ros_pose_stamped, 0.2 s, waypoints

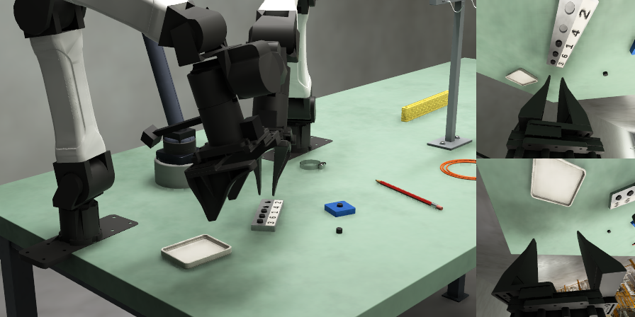R 308 -239 951, 26 13 -96, -31 95 4, 75. L 267 -75 915, 21 -39 -90, 85 53 -3, 20. Camera 1009 -1049 1369, -60 73 -31, 77 63 -1
right_pose: {position: {x: 0.3080, y: -0.2393, z: 0.9507}, orientation: {x: -0.154, y: 0.977, z: 0.045, w: 0.139}}
right_gripper: {position: 0.0750}
left_pose: {position: {x: 0.2670, y: -0.0755, z: 0.9152}, orientation: {x: 0.467, y: 0.854, z: -0.124, w: 0.192}}
left_gripper: {position: 0.0195}

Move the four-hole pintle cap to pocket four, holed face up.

right_pose: {position: {x: 0.3081, y: -0.2394, z: 0.9507}, orientation: {x: -0.155, y: 0.977, z: 0.045, w: 0.139}}
left_pose: {position: {x: 0.2708, y: -0.0840, z: 0.9125}, orientation: {x: 0.473, y: 0.845, z: -0.132, w: 0.213}}
